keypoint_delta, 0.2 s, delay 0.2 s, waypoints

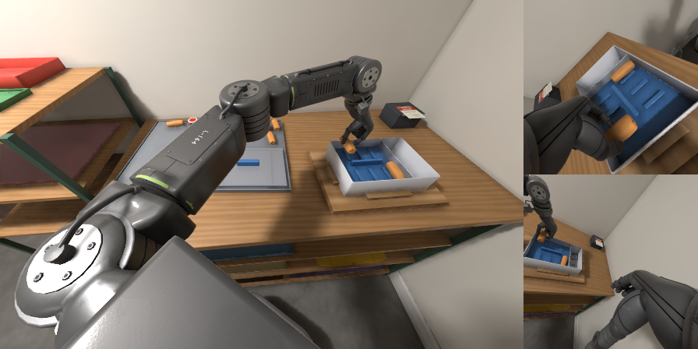R 453 84 40, 0 100 0, 54 0 84, 81, tips 13 -10 103, 18 89 104, 3 90 105, -11 90 102, -24 88 86. L 277 349 446, -27 96 -2, -96 -28 -7, 13, tips 13 -22 105, 13 -58 105, 6 -38 53, -8 -36 47, -18 -35 43. Base. Head 33 48. Camera 473, 0 75 66, 100 0 0

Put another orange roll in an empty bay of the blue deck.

R500500500500500500500500500 L496530503512503499488496498t501487496i502513496m500500500r500501501l501501501 B500500500 E498499
